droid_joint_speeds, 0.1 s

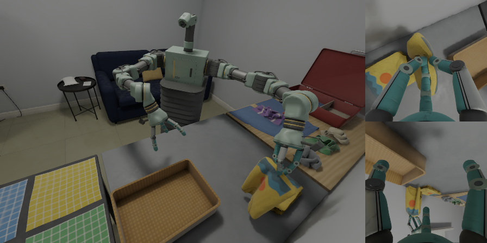R joints 87 13 -80 68 -105 82 58, 611 67 985, 8 52 -85, -88 43 18, 142, tips 0 -82 147, 71 41 147, -71 41 146. L joints 101 46 -92 42 -109 79 -66, 714 515 1059, 54 0 -84, 66 -62 42, 0, tips 0 14 146, 6 0 149, -3 -3 148. Torso joints 340. Base. Camera 1117 225 1492, -78 -15 -61, -25 96 8

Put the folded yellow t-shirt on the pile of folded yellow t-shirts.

[0.00, 0.00, 0.00, 0.00, 0.00, 0.00, 0.00, 0.00, 0.000, 0.000, 0.000, 0.000, 0.000, 0.000, 0.000, 0.000, 0.000, -0.07, 0.11, 0.01, 0.13, 0.01, -0.07, 0.04, 0.66, 0.000, 0.000, 0.000, 0.000, 0.000, 0.000, 0.000, 0.000, 0.000, 0.000, 0.000, 0.000, 0.00]
